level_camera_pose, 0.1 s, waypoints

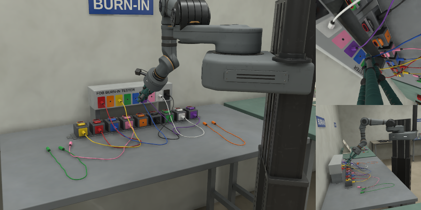R -84 377 1495, -45 69 56, 43 72 -54, 7. Base. Camera 526, 0 26 96, 100 0 0
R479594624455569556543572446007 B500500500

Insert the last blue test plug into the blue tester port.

R478594626462572557539569439000
